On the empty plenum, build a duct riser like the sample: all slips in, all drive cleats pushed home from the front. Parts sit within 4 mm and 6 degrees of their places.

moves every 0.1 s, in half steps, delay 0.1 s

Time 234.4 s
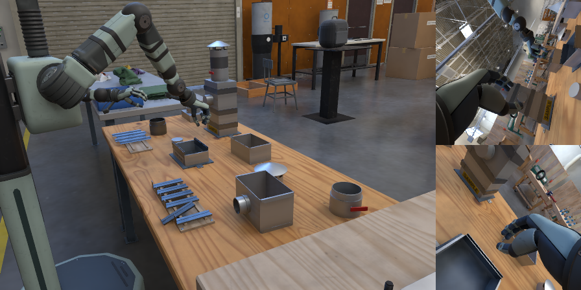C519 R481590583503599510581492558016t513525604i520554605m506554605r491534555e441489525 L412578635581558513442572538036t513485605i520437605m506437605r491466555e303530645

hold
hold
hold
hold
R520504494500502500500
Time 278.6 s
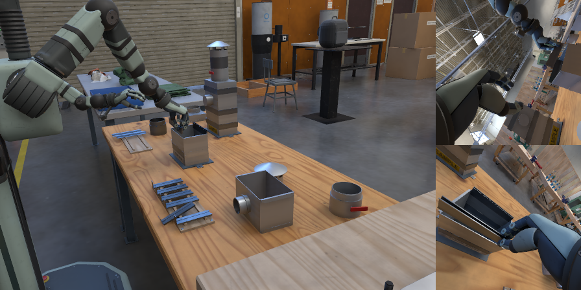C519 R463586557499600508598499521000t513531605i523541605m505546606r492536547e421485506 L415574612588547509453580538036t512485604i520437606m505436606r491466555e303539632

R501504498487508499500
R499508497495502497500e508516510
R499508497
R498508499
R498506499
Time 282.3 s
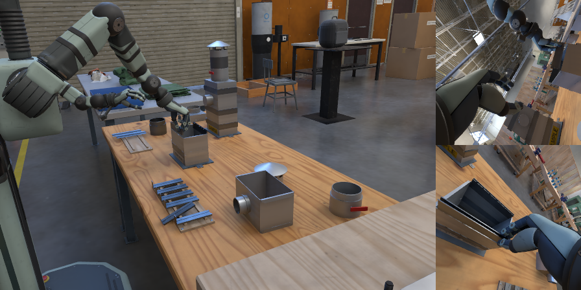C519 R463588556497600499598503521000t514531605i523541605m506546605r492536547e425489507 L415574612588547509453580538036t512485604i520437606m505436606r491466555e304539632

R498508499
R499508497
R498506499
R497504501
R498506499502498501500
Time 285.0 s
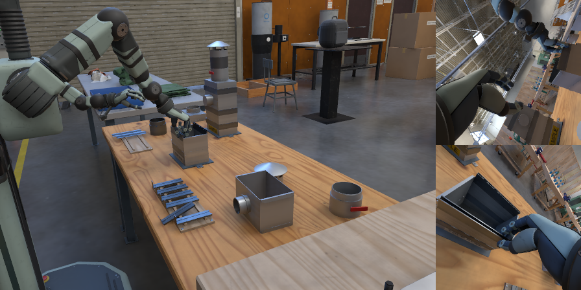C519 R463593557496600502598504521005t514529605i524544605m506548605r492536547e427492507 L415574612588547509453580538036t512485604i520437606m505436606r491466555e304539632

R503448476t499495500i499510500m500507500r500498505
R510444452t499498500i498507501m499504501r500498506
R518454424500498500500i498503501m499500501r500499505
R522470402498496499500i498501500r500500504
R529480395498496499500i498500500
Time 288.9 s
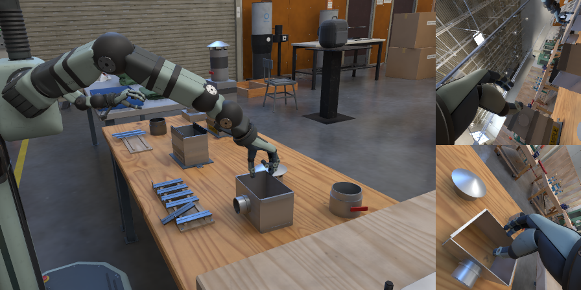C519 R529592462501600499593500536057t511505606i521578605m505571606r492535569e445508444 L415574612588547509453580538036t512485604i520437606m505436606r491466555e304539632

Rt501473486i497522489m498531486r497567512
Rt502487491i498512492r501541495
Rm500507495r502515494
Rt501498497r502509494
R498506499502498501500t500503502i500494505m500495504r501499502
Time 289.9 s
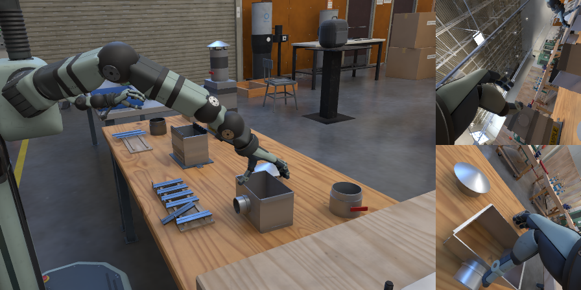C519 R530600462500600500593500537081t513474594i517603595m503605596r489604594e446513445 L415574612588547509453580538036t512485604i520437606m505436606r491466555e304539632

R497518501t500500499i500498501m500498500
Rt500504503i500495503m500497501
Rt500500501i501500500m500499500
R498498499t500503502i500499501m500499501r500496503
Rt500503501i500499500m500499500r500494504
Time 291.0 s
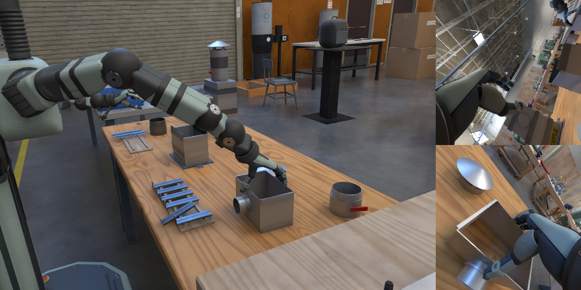C519 R530603462499600501593500538081t513479597i518598599m503599600r489597598e448517445 L415574612588547509453580538036t512485604i520437606m505436606r491466555e304539632

Ri500496503m500495503r500495503
Ri500502499m500495503r500499500
Ri500502499m500495503r500499500
Rm500495502
Rt500505503i500494503m500498500r500499500
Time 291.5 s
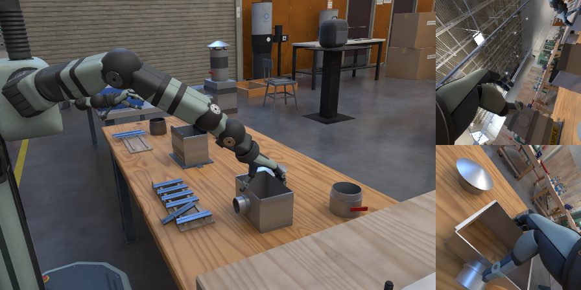C519 R530603462499600501592500538081t513477596i518596600m504593604r489592601e448517445 L415574612588547509453580538036t512485604i520437606m505436606r491466555e304539632

Rt500515506i500487505m500494500r500497501
Rt501526509i500482506m500491501r500496501
Rt501525507i499483504m500489501r500495501
Rt501525506i499482505m500487502
Rt501525506m500486502
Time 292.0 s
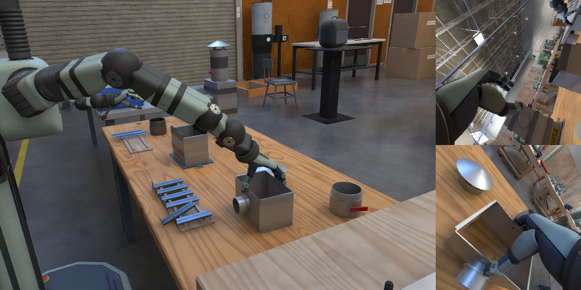C519 R530603462499600501592500538081t513482599i518593602m504591604r489592601e448517445 L415574612588547509453580538036t512485604i520437606m505436606r491466555e304539632

hold
Rt500524505
hold
R498500499 Lt500498500i500502499m500502499
R498484499 L496504507503504507500t500497500i500503499
R498462503 L494512517506510513500t501491499i499505499m500505499r500500498
R489438517499502497500t498522504i500481505m500484501r501494502 L488518526506514520500t500499500i500499500m501500500r501500500
R480424535499500497500 L485524531505516525500t500494499i500502500m500503500r500500499
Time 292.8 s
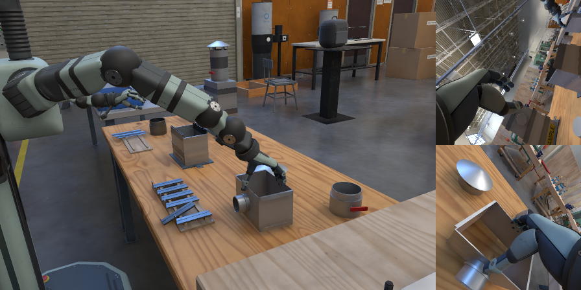C519 R529601461498600501592501538081t515484601i517594601m503592605r489592601e447514445 L415575613586550508451578540032t512483604i520439605m505438605r491466555e298543629

R468432558t496521504m501484502e480442506 L484528537507518526500t500503501i500498501m500499501r500500501
R458446577 L485530538509518527500
R452454586500498500500 L488530537509518530500
R452456583t494521504r501493502 L489528536509518530500t500502500
R452456583 L487528535509518527500
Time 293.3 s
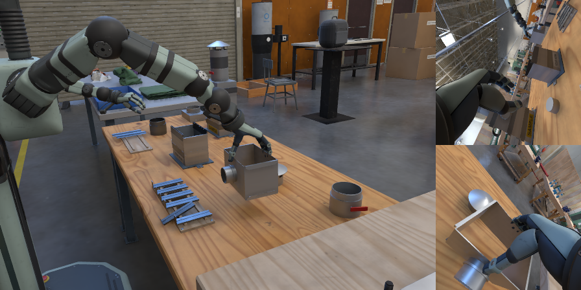C519 R520585479500600501592500539081t515484601i518594602m503592605r489592601e441498447 L411584623570571499441559555031t513482605i520439606m505439606r492466555e298541629

R453456584500498500500 L487528535509518527500
R451454585 L488528537508518529500
R451454585t495520504r501492502 L489528536509518530500
R453456584499498502500 L487528535511518528500
R453456584 L487528535509518527500
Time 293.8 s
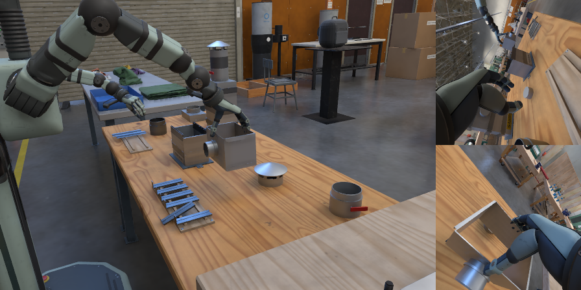C519 R507573502500600501592500540081t513483600i518593602m504592605r489592601e436486456 L407593633548587494439538569032t513483605i520438606m505439606r492466555e309534634

R452456583502498501500 L488528533508518529500
R452456583e484480544 L488528533511518528500
R452456583500498500500 L488530533511518528500
R452460583t496519504i500483504 L488530533511518528500
R449466586500498500500 L491528532509518527500
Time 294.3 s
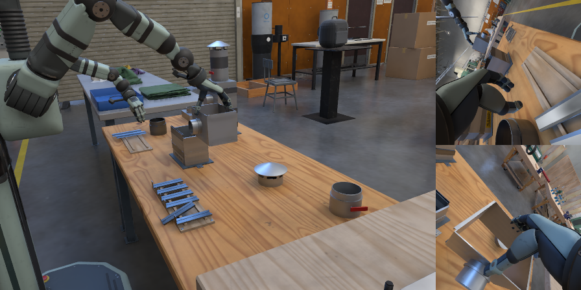C519 R494562526500600501591500542081t513483600i518593602m504591605r490591601e430479469 L404602643523597495445517582032t513483605i520438606m505439606r492466555e328525638

R448474588 L491524530507516526500
R450486589500498500500 L492518521508514521500
R451494587500496500500 L494512513506510513500
R449502586t496518504r500491502 L497506508505504508500
R448508585 L496502502502502504500
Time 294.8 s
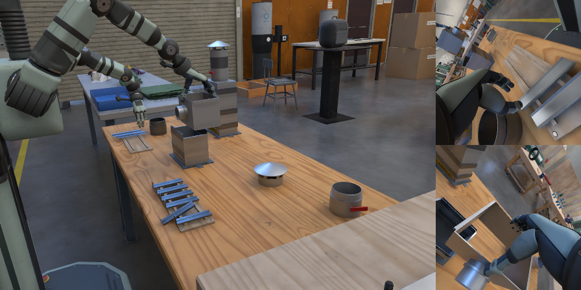C519 R481557551499600500590500544081t513483600i518592602m504591605r490591601e423476487 L401609650501600500456501590032t513483605i520438606m505439606r492466555e347522636

R449512586502498501500
R455514578
R469524552
R484530521
R495522504
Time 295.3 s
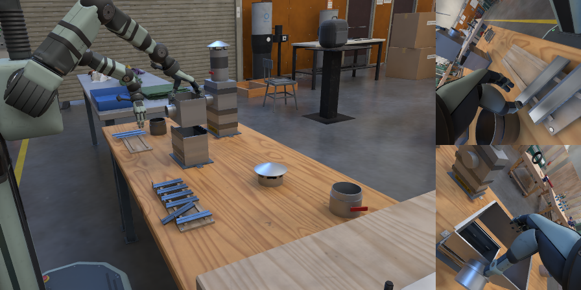C519 R469562573499600501590501544081t513482600i518592602m504591605r489591601e419482504 L401610651500600500457499590032t513483605i520438606m505439606r492466555e348522636

R499508497t497518504i499484504m500484501
hold
hold
hold
hold
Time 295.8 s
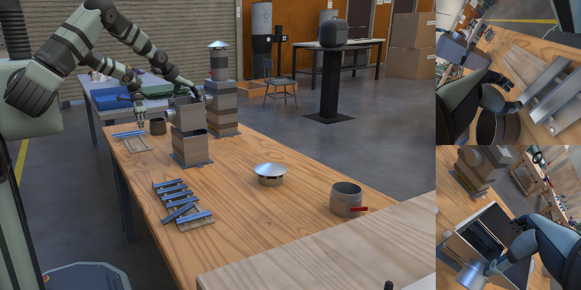C519 R468566574499600501590501544081t513482600i518592602m503591605r489591601e420483506 L401609651500600501457499590032t513483605i520438606m505439606r492466555e348522636

R499496494t497518504r501487503
R500496493
hold
hold
hold
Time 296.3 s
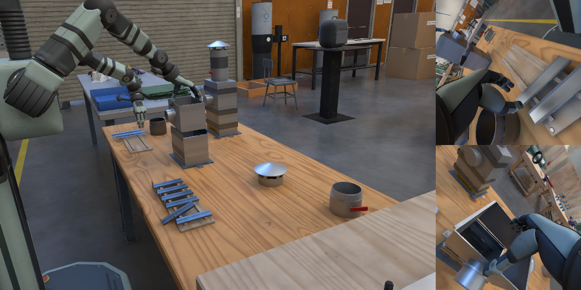C519 R468566574499600501590501544081t514482600i517592602m503590605r489590602e420483505 L401609651500600501457499590032t513483605i520438606m505439606r492466555e348522636

R498500503495498497500
R496504510492496497500
R497506508494496498500
R500506500 L499498497
R499504494
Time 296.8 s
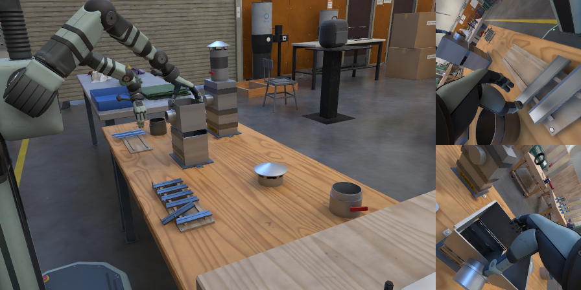C519 R468568575500600497589501547081t514482600i517592602m503590605r489590602e419485509 L401609651500600501457499590032t513483605i520438606m505439606r492466555e348522636

R499504494
R499502494
R500498493t494519504i500485504m501485501r501489503
R501498491503500502500
R501500491505500503500
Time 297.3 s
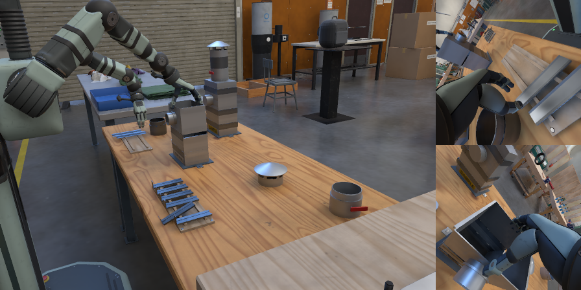C519 R468570575500600497589501547081t514482600i517592602m503590605r489590602e419485509 L401609651500600501457499590032t513483605i520438606m505439606r492466555e348522636

R501502491505500503500
R500500493506500502500
hold
R498496496502500501500
hold
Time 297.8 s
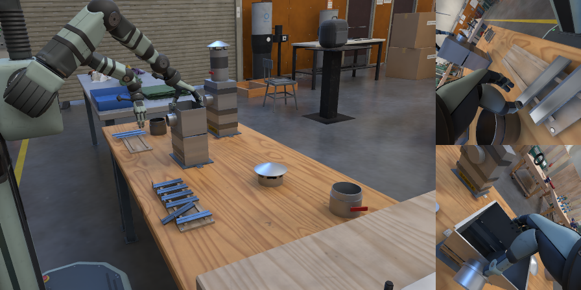C519 R469570574499600502589501546081t514482600i517592602m504590605r489590602e422485506 L401609651500600501457499590032t513483605i520438606m505439606r492466555e348522636

hold
Rt494519504i501485504m501484501
R499498497 L498498496
R498500499498500499500 L498508496
R498502499 L497522498
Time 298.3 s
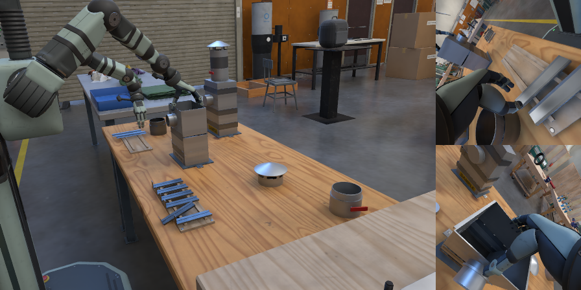C519 R469571574498600502589501546081t513482600i518592602m504590605r490590602e422485506 L401610651500600501457499590032t513483605i520438606m505439606r492466555e348522636

R498504499498500499500 L497532498
R499504497 L498536496
R498500496 L498528496
R498504496t498515504i500489503m500488501r500492502 L498516496500500500500t500498500i500503500m500502500
Rt498505502i500496502m500496501r500497501 L499508497t500495500i500506500m500506500
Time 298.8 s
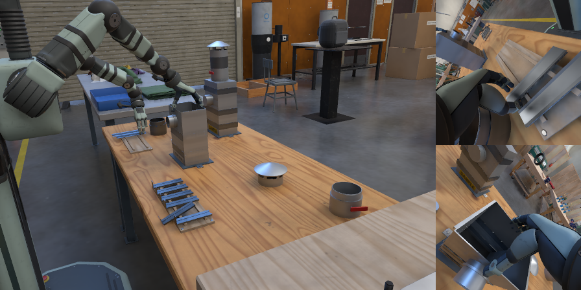C519 R469572574499600501589500546081t513482600i518592602m504590605r490590602e422486507 L400618651499600500457499590032t513483605i520439606m505439606r492466555e350527636

R498502496t500499500i500501500m500501500r500501500
L499500497t500495500i500506500m500506500
Rt500500499i500499499m500501499r500501499 Lt499500500m500506500
Rt500500499i500499500 Lt500493498i500504498m500504498
Rt497499498i500502498m500503498r500503498 Lt501485496i499507498m500506497r500500498
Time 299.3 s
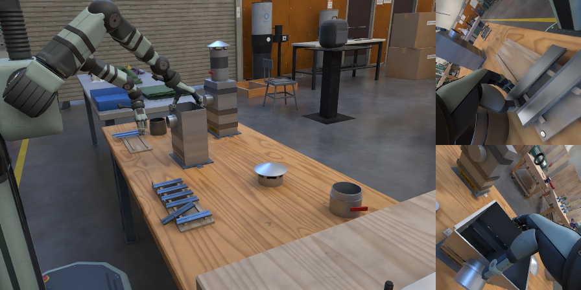C519 R469572574499600501589501546081t514479599i518594601m504593605r490592602e422486507 L401619651499600500457499590023t513481605i520445606m505445606r492466555e351528636

Rt499495496i500507495m500508494r500506496 Lt502477493i499509497m500507496
R498496496t499493494i500511492m500509493r500511493 Lt502479494r500500497
R498478496t500495496i500508495m499508494 Li499510497m499509497
R499460497t500500499i499503498 Lm499510496r500500498
R499452497t500503502i499499502 Lr500500498
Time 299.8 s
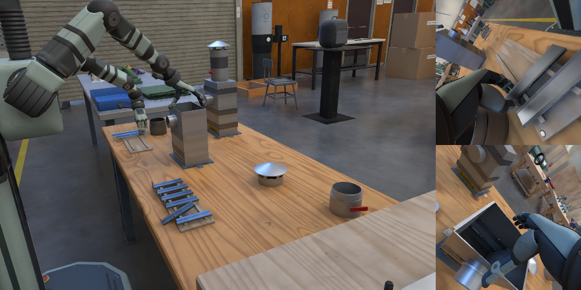C519 R469570574499600501589501547081t513472593i518604594m504602598r490603595e421485507 L401619651499600500457499590020t513478604i520445605m505445605r492466552e351528636

R499452497t500502502i500498502
R499470497t500501501i500499501 Lr500500498
hold
Lr500500498
hold
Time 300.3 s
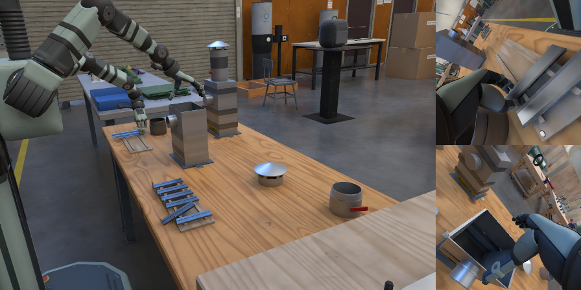C519 R469562574499600501589501547081t513475595i518602596m503603597r490604594e419482505 L400619651499600500457499590020t513478604i520445605m505445605r492466550e351528636

hold
Lr500499499
Rt500501501
Rt500503503i501497503m501498501r500493503
Rt501507505i501492506m501494504r500465504
Rt501511507i502492506m502489507r501436484 Lr500499499
R498498496t501511506i501488506m502489507r502439463
Ri501492504m501492505r502464462
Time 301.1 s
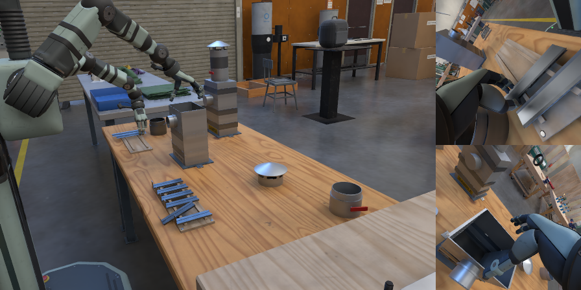C519 R469562574499600500589501547081t513481600i519597601m504598601r489570598e419482505 L400619651499600500457499590020t513478604i520445605m505445605r492465548e351528636

Rt499504501r502490473
Rt499502501
Rm500499500r500500495
hold
R486496496502502504500t500509502i500497501m500496500 L498488499
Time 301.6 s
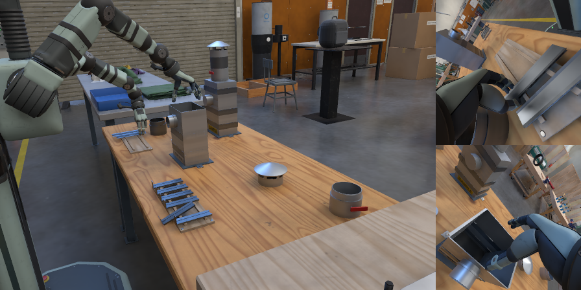C519 R469562574499600500589501547081t513489603i520589604m505590605r492534557e419482505 L400619651499600500457499590020t513478604i520445605m505445605r492464547e351528636

R461494494505506510500t500512501i500493501m500493500 L499470497
R435488494507512519500t500514501i500490501m500490500 L498450492501498498500
R413484492510516525500t500511500i500489500m500489500 L496432483499496494500
R401484491512516529500t500510500i500490500m500489500 L497420472496490488500
R402486494512516529500t500511500i500490500m500489500 L496416457494484480500e405484508
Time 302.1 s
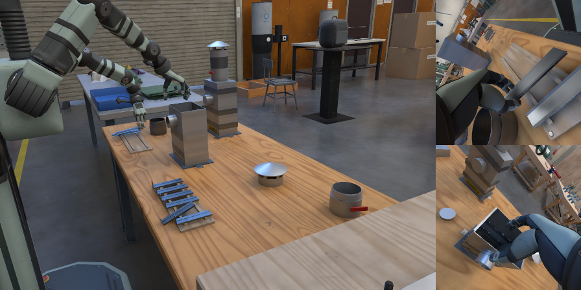C519 R455560573486599506591510540064t513503605i520579606m505580605r491534556e417478500 L401610650501600500455501589020t513478604i520445605m505445605r492464547e346521636

R408488498512518529500t500512500i500489500m500488500 L497418448493480474500m500508497r500499500e385504505
R415492503513518532500t500512500i500489500m500488500 L497418446493480474500e391520497
R426496507513518532500t500511500i500489500m500488500 L500420445493480474500
R438498512513518532500t500508500i500489500m500489500e526516493 L505424448493480474500
R443500516513518532500t500503500i500494500m500495500 L512430451493480474500
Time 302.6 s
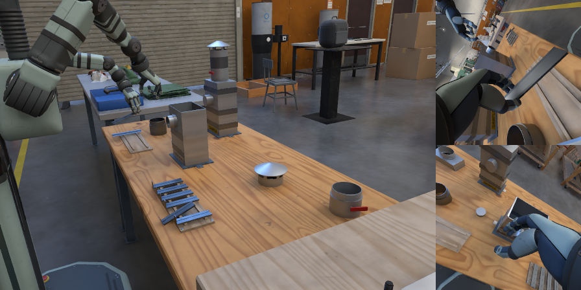C519 R430557574461589522591533527031t513519605i520563606m505563605r491534556e419475494 L401587637525597497442517579020t513478604i520445605m506445605r492463547e316524636

R446502518511516531500m500498500 L517436454493480474500t503480493
R453504522512516529500t500507498i500496499m500497499r500500499 L524442458493480474500
R461506525514518530500t500501500i500498500m500498500 L534450462493480474500
R486514534512516529500t500504499i500497499m500497499 L541458465494480472500
R526526545509512523500t501509497i499495498m500495498r500500498 L547464468494480472500
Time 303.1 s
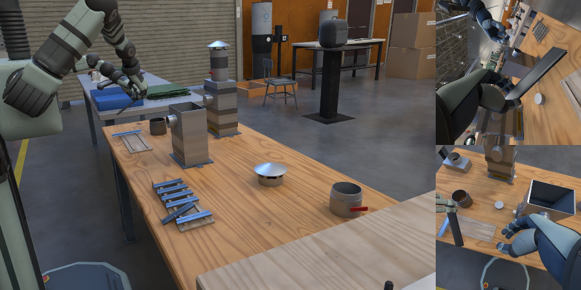C519 R417557580444573538582554518018t513525604i520555605m505556605r491534556e426481493 L407571627546589499434535567020t513478604i520445605m506445605r492463547e303538632

R547530545507508514500t500499500i501500500m500499500r500500501 L547466471491482473500
R548526533505504508500i500502501m500501501r500500501 L546468472493482474500
R533514519 L538472474495484478500
R516506505500502500500 L526476478497486482500
R503500499 L517484485499492487500
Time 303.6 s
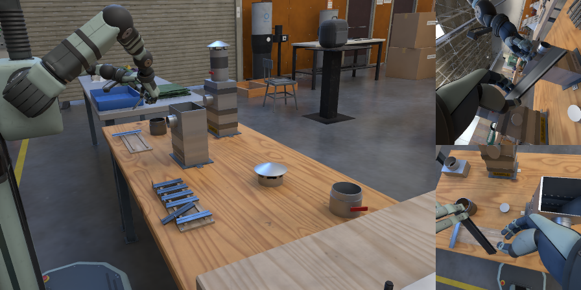C519 R425564592436561547574566515016t513526604i520554605m505554605r491534556e432491499 L422561619568574505435557551020t514478604i520445605m506445605r492463547e304539632

R499500497 L508492491499496494500
L502496497499498497500
hold
hold
hold
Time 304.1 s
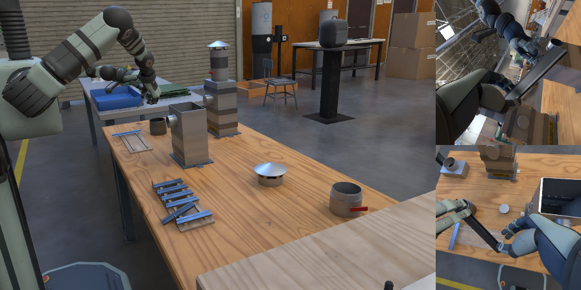C519 R426564592437561548574565514017t513525604i520555605m505554605r491534556e432492500 L424559617572569507436561547020t514478604i520445605m506445605r492463547e305537633

R490502501500498504500
R482506505497498508500
R479512510498498506500
R480514513
R483512508
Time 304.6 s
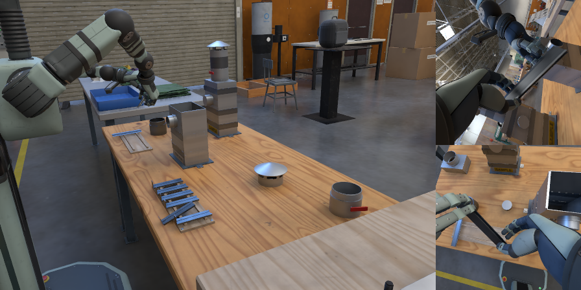C519 R422566594434559546571569515017t513525604i520555605m505554605r491534556e432493502 L424559617572569507436561547020t514478604i520445605m506445605r492463547e305537633

R489508502t500501501i500498500m500498500
R493504500t500504501i500495500m500495500
Rt500504500i500495500m500495500
Rt500506500i500494500m500495500 L499498497
Rt500506500i500494500m500495500
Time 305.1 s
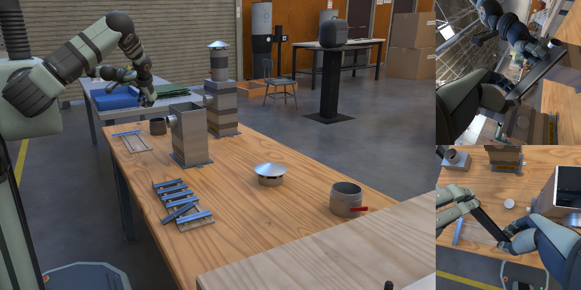C519 R420568596434559546571569515010t513528605i520551606m505550605r491534556e432495504 L424559617572569507436561547020t514478604i520445605m506445605r492463547e305537633

Rt500505500i500494500m500495500
Rt500506500i500494500m500494500
Rt500503499i500498499m500499499
Rt501509497i499496498m500497498r500500499
Rt501514494i498494496m500495496r500500497
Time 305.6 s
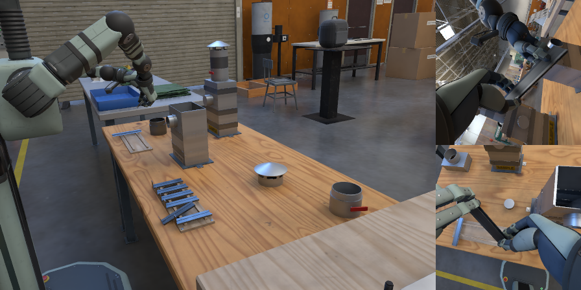C519 R420568596434559546571569515002t513531605i520545606m505546606r491534556e432495504 L424559617572569507436561547020t514478604i520445605m506445605r492463547e305537633

Rt502517493i499494496
Rt502517493i499493496m499493497 Lt501485496i498508498m499506498
Rt502516494i498491496r500500498 Lt500495499i499503499m500502499
Rr500500498 L498498496t500501500i501500500m500499500
Li501499500
Ri498491497r500500498 L497496498t500501500m500499500
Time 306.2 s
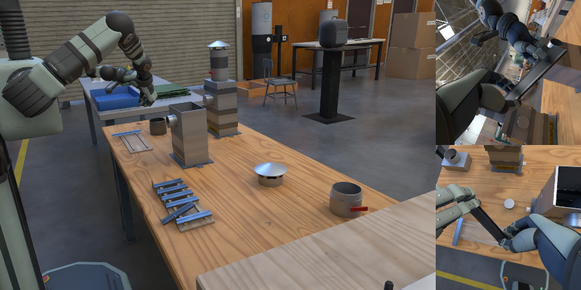C519 R420568596434559546571569515000t513533604i520545605m505545605r491534552e432495504 L424559617572569507436561547022t513479604i520444606m506444605r492463547e305537633

Li500499500m500499500
R500500496 L495496497t500501500i499498500m500498500
R512504493499500497500r500501498 L484484495t500504500i499494500m500495500r500501501
R524504489499498494500 L470472495500502500500i499496500m500496500r500501504
R524482473497494486500 L448478503502508508500t500502500
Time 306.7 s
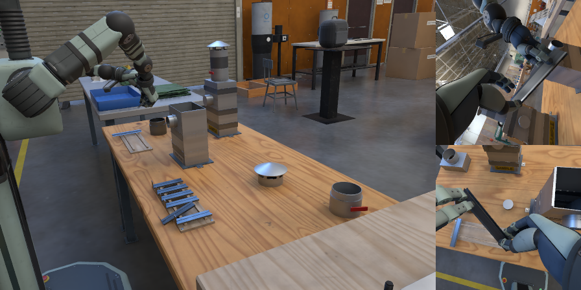C519 R422569595434560546572568515000t513533605i520545606m505545605r491534550e432495504 L423557617572569507436561547027t513481604i520441606m506441605r492464547e303540632

R526456455493492477500r500501498 L434490515505512518500t499501500r500501505
R533446448492490471500 L427508525507516523500r500501504
R542450449492488469500 L432528532506522528500r500501504
R558462454492486469500 L447546542506524532500r500501503
R572472461491486470500 L463558550507522533500
